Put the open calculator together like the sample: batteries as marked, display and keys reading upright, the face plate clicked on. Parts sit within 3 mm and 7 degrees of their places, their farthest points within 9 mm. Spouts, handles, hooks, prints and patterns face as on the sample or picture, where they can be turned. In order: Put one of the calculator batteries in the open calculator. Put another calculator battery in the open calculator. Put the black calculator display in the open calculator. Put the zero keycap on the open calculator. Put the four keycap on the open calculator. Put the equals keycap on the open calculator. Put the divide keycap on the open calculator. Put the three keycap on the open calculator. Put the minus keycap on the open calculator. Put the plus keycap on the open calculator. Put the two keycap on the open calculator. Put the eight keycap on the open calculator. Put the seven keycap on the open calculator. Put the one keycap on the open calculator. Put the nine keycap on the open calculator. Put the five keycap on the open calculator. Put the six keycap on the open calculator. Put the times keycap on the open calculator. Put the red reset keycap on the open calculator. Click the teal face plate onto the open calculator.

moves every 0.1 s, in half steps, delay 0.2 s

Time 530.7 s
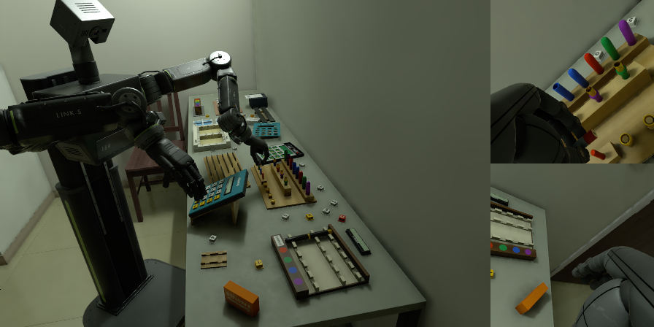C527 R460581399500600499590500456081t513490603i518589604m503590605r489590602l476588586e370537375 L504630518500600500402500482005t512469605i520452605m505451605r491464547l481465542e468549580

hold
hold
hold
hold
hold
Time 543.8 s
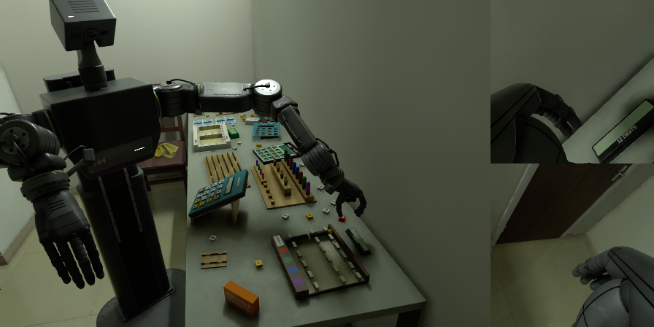C527 R430582342500600500564500423081t513490603i518589604m503590605r489590602l476588586e338537357 L568638429499600501401499489037t513485604i520436605m506436605r492466556l482467550e511566488

hold
hold
hold
hold
hold
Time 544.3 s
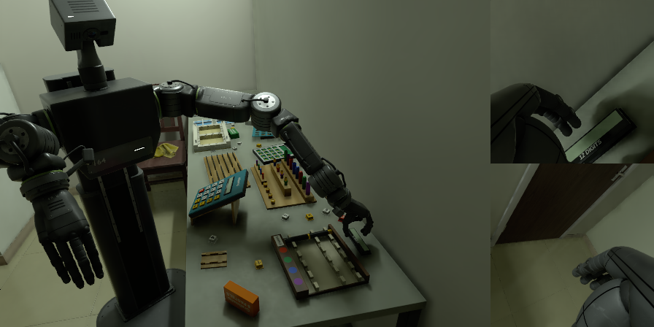C527 R430582343500600500564500423081t513490603i518589604m503590605r489590602l476588586e338537357 L570645424500600500401500486037t513485604i520436605m506436605r492466556l482467550e510570481

L507512503
L515526505
L515534505
L509530504t500497500i500502500m500503500
L501520502t500495500i500504500m500505500
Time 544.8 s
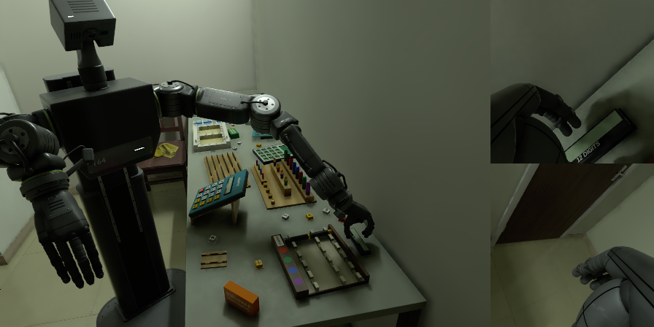C527 R430582343500600500564500423081t513490603i518589604m503590605r489590602l476588586e338537357 L572649425500600500401500486037t513485604i520436605m506436605r492466556l482467550e509573479

Lt500495500i500504500
L497504502t500496500i500504500m500505500
Lt500496500i500504500m500505500
Lt500496500i500504500m500505500
Lt500496500i500504500m500503500
